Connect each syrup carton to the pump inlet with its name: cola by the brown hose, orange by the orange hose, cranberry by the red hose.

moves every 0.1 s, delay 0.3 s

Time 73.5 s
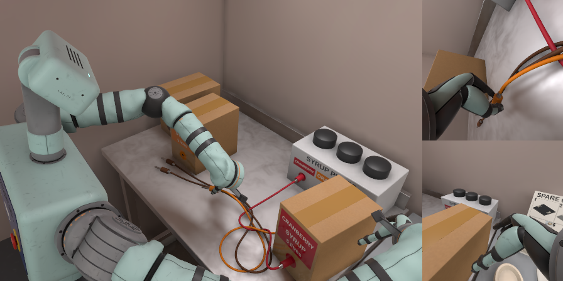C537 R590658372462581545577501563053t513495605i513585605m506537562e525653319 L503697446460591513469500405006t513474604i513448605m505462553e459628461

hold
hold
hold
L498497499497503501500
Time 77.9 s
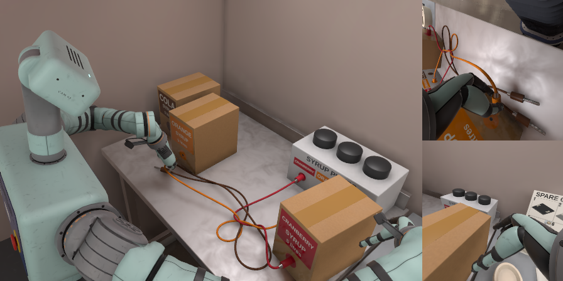C537 R590658371462581545577501563053t513495605i513585605m506537562e525653319 L465696475503577564436452560006t514473604i513448605m505462553e393669504

L499499501
hold
Le501513492
Le501529482
Le503536475
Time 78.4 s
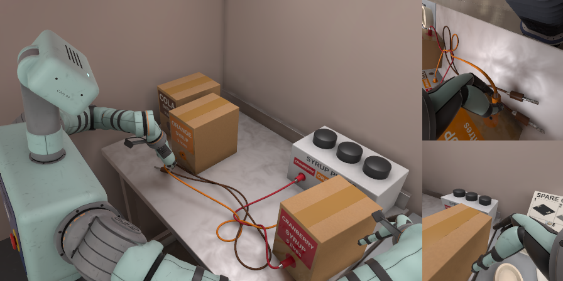C537 R590658372462581545577501563053t513495605i513585605m506537562e525653319 L465695476503577564436453561006t514473604i513448605m505462553e393669504

Le505536472
Le505531473
hold
hold
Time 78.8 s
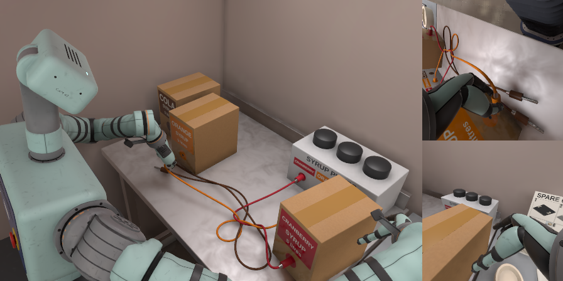C537 R589658372463581545577501563053t513495605i513585605m506537562e524653319 L464696476503578563436453561006t514473604i513448605m505462553e393679498

hold
hold
R497498503 L498498502 B499498500
R497498505 L498498505 B498495500
